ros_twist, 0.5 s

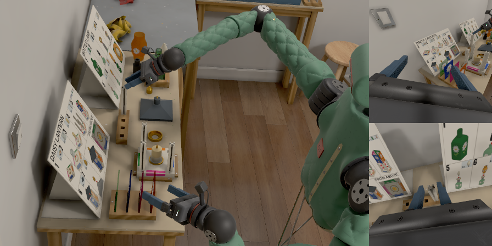R 819 -448 939, 81 -2 -58, -3 -100 0, 32. L 716 230 1038, 74 -67 -11, -64 -63 -43, 110. Camera 800 1238 2115, -10 -77 -63, -99 6 9

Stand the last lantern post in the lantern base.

right_twist: {linear: {x: 0.030, y: 0.004, z: -0.068}, angular: {x: 0.00, y: 0.00, z: 0.00}}
right_gripper: {position: 0.032}
left_twist: {linear: {x: 0.000, y: 0.000, z: 0.000}, angular: {x: 0.00, y: 0.00, z: 0.00}}
left_gripper: {position: 0.110}
